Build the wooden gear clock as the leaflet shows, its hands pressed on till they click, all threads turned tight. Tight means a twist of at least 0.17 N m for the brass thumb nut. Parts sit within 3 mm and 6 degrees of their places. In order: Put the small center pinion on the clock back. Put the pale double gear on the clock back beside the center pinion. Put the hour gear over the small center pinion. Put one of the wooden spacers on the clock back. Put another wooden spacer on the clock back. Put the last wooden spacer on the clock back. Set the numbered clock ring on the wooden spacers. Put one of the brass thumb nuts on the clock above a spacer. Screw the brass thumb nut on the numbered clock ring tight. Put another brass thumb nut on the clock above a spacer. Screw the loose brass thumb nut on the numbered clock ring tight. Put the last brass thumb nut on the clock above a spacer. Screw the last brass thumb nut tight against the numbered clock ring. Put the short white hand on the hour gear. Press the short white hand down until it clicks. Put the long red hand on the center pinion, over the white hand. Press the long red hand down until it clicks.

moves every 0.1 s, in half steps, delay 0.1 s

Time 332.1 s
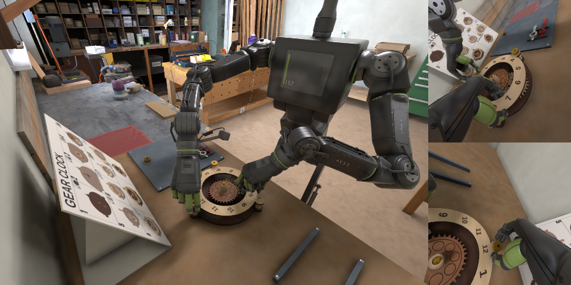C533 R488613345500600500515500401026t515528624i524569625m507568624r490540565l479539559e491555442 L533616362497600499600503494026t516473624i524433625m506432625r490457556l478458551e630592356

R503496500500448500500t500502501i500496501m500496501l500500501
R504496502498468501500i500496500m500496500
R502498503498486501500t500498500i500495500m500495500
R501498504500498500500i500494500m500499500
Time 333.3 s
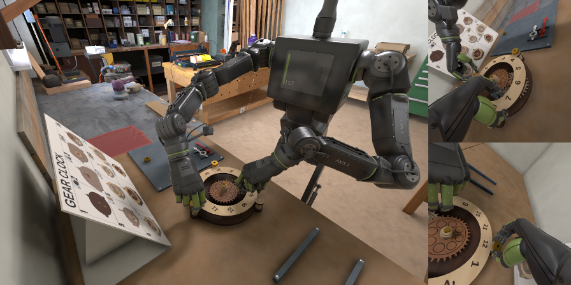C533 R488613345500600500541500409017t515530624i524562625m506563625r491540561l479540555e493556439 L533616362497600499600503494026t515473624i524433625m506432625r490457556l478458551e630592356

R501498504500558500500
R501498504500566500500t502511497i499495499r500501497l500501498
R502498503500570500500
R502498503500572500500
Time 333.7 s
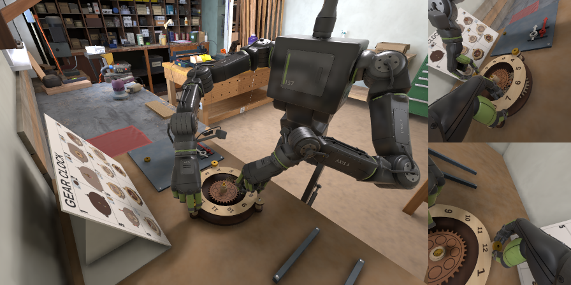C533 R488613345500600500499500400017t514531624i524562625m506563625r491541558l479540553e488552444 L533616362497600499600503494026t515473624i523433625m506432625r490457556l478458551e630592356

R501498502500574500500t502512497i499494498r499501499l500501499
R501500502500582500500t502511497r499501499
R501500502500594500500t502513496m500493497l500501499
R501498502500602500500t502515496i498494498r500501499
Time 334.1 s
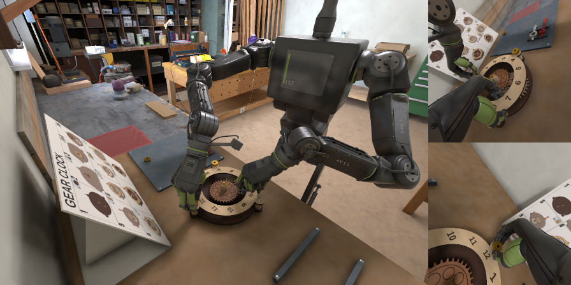C533 R488613345500600500445500416017t515530624i524562625m506563625r490542557l478541552e491551440 L533616362497600499600503494026t515473624i523433625m506432625r490457556l478458551e630592356

R501498502500604500500t502516495i498493498m500492496
R501498502500600500500t502517495r500501499
R501498502500594500500
R501498502501578502500
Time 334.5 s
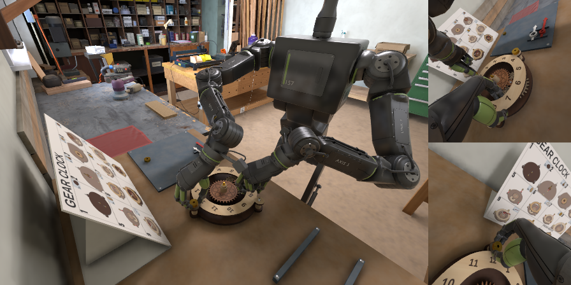C533 R488613345500600500403500475017t514531624i523562625m506563625r490543556l478542551e504554426 L533616362497600499600503494026t515473624i524433625m506432625r490457556l478458551e630592356

R501498502502562499500t502515495m499493497
R502498503502542499500t501507498i500497499m500497499
R502498503500522500500t501499500i500501500m501500500
Rt501497500i500503500m500502500
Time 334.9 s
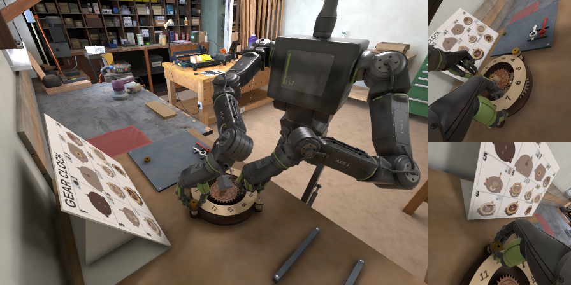C533 R488613345500600500401500515018t514530624i524562625m506564625r490543556l478542551e516553418 L533616362497600499600503494026t515473624i524433625m506432625r490457556l478458551e630592356

R501500504500496500500t501495500i500504500m500504500
R501500504500480500500t501494500i500506500m500505500r500499502l500499501
R501500504500462500500t500496500m500505500r500498506l500500503e451498534
R501498504500440500500m500502500r500500505l500499504
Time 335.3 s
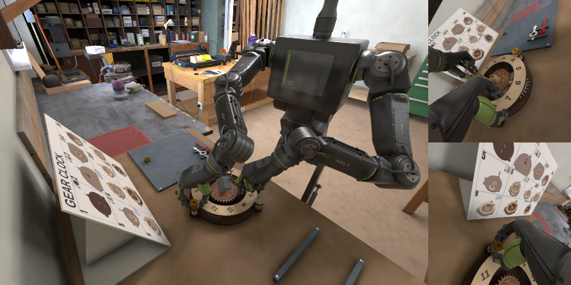C533 R488613345500600500400500507029t515524624i524568625m507569625r490542557l478541552e511553421 L533616362497600500600503494026t515473624i524433625m506432625r490457556l478458551e630592356

R499498506500424500500r500499503l501497504
R499498506499412498500r500500502l501498504
R500498503499402498500r500500502l501499504e434496569
R501496502499398498500r500500502
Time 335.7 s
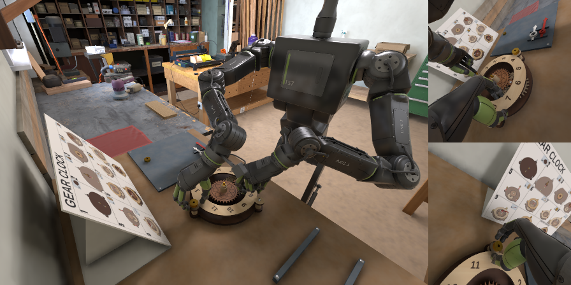C533 R488613345500600501413500450031t515524624i524570625m506570625r490541562l479539557e495553435 L533616362497600499600503494026t515473624i524433625m506432625r490457556l478458551e630592356

R501496502499398498500r500500502
R501496502499406498500r500500502l500500501e471490539
R500496500497420500500
R500496500497430500500t500502500i500499500m500498500r500499501
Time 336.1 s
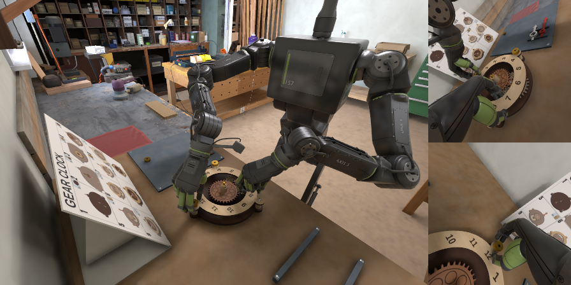C533 R488613345499600501467501406031t515524624i524570625m506570625r490541565l479539560e489551444 L533616362497600499600503494026t515473624i524433625m506432625r490457556l478458551e630592356

R501498502499432498500t501503500m500499500
R501496502499434498500t500500501i500500501
R500496500499434498500t500502500i500499500m500499500
R501498502498438501500t500504500i500495500m500496500
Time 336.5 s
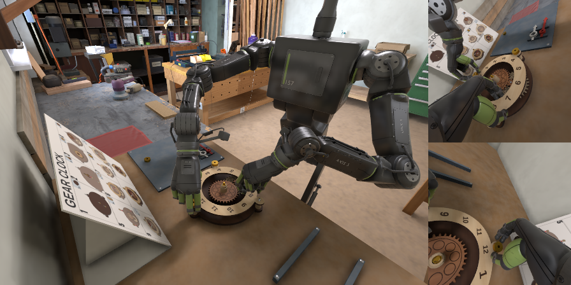C533 R488613345500600500515500401029t515525625i524569626m506569625r490540566l479539560e491555442 L533616362497600499600503494026t515473624i524433625m506432625r490457556l478458551e630592356

R504498502498448501500t500506500i500494500m500496500
R502496503498468501500t500499500i500495500m500495500
R501496502500486500500t500499500i500495500m500495500
R501498502500498500500i500495500m500495500
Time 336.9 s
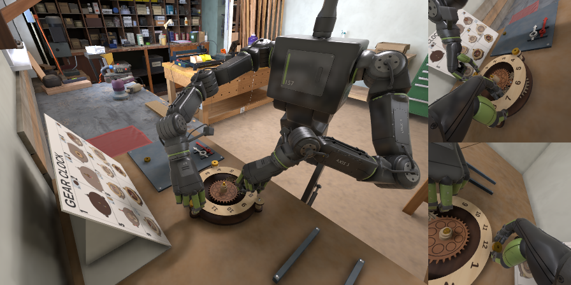C533 R488613345500600500544500410022t515527625i524564626m506565625r490540566l479539560e494556437 L533616362497600499600503494026t515473624i524433625m506432625r490457556l478458551e630592356

R501498502500504500500i500495500m500495500
R501498504i500494500m500498500
Rt500508498i499497499m500498499
Rt501515496i499495497m499495497r500500498l500500498
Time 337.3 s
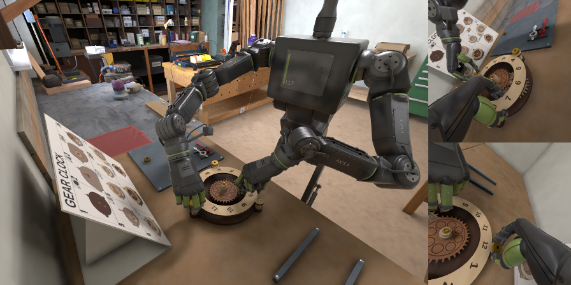C533 R488613345501600500544500410019t515525625i524559626m507561626r490540566l479539560e495556437 L533616362497600499600503494026t515473624i524433625m506432625r490457556l478458551e630592356

Rt502520494i498492496m499492496r500500497l501500497
Rt502518495r500500497
Ri498491497r500500497l501501497
R501496502500514500500r500500497
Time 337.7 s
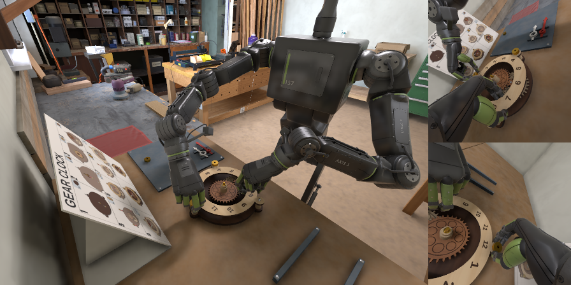C533 R488613345500600500544500410017t515528624i524559625m506560625r490540563l479539557e495556437 L533616362497600499600503494026t515473624i524433625m506432625r490457556l478458551e630592356

R501496502501534502500r500500497l500500498e481490521
R501498504501550502500r500500497l500500498
R501498504500562500500
R501498504500568500500r500501498l500501498
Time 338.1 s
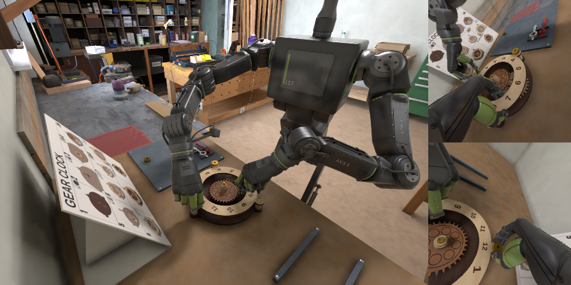C533 R488613345500600501518501402016t515529624i524559625m506561625r490540559l479540554e490553443 L533616362497600499600503494026t515473624i524433625m506432625r490457556l478458551e630592356

R502498503500570500500e496502511
R502498503500572500500
R502498503500578500500r499501499l500501499
R504498502500590500500
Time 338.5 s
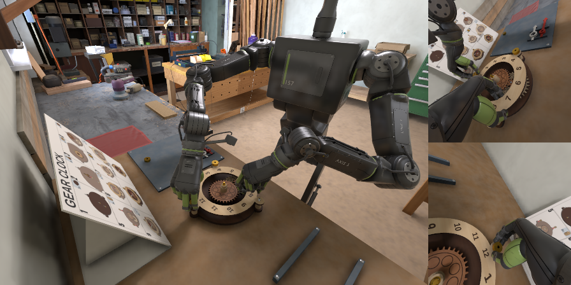C533 R488613345500600500467500406016t514529624i524559625m506561625r490541557l479541552e489553443 L533616362497600499600503494026t515473624i523433625m506432625r490457556l478458551e630592356

R503498500500600500500
R503498500500604500500r500501499l500501499
R503498500500602500500e564502428
R504498502503598500500
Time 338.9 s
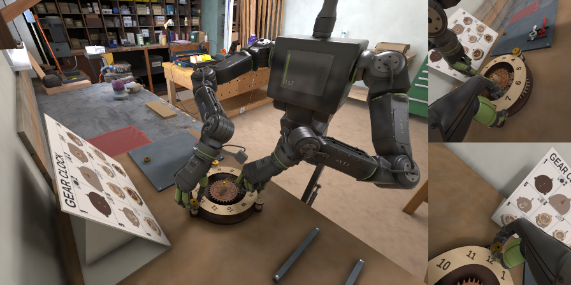C533 R488613345500600499413500450016t514528624i524559625m506561625r490542556l478542551e498554432 L533616362497600499600503494026t515473624i523433625m506432625r490457556l478458551e630592356

R506498501503588500500
R506498501502572499500
R505498504502554499500t502511498i499494498m500494498
R505498504502532499500t501503500i500499500m500499500
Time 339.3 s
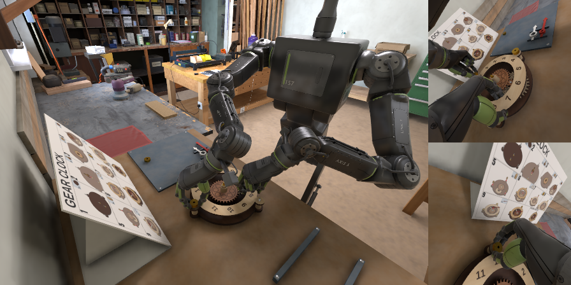C533 R488613345500600500400500507016t514528624i524559625m506561625r490542556l478542551e514554419 L533616362497600499600503494026t515473624i523433625m506432625r490457556l478458551e630592356

Rt500499500i500502500m500502500
R505500506t500497500i500504500m500503500
R502500506500490500500t500493499i500508499m500507499r500500501l500500501
R501500504500470500500t501495500i499509500m500507500r500500503l501498503
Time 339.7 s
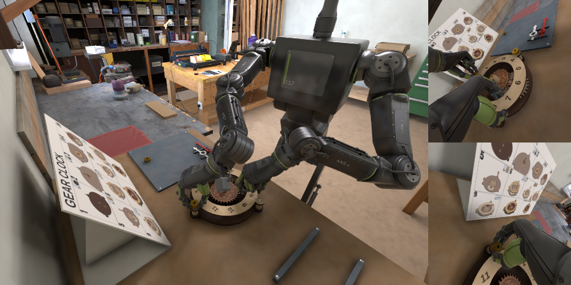C533 R488613345500600500401500515023t514526624i524563626m506564625r490542556l478542551e515554418 L533616362497600499600503494026t515473624i523433625m506432625r490457556l478458551e630592356

R499500506500452500500t501499500r500499504l501497504
R499500506499432498500i500502500m500501500r500498507l500499503e427500556
R501498504499416498500r500500504l500500502
R501496504500406500500r500500503l500500502
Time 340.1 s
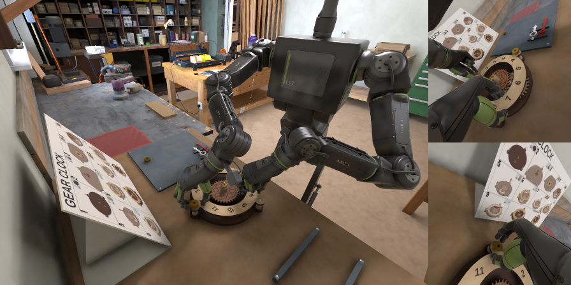C533 R488614345500600500403500474032t515523624i524570625m506570625r490541562l478540555e501554430 L533616362497600499600503494026t515473624i523433625m506432625r490457556l478458551e630592356

R501498504500400500500r500500502e440496564
R500498503499398498500l500500502
R500496503499402498500r500500502e463486545
R500496503499414498500l500500502
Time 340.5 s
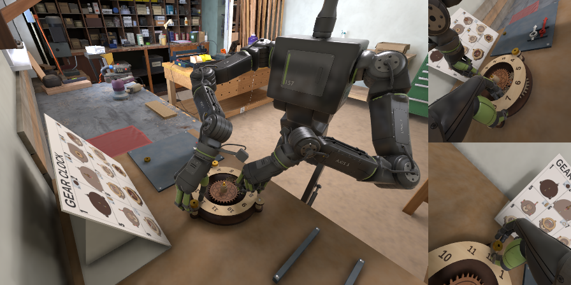C533 R488614345500600501445500416031t515524624i524570625m506570625r490541565l478540557e490553442 L533616362497600499600503494026t515473624i523433625m506432625r490457556l478458551e630592356

R498496501499424498500r500499501
R500496500499430498500t500501500l501499501
R500496500497430500500t501506499i499497500m500497499r500500499
R502496499497432500500t500501500i499500500m501500500r500501500
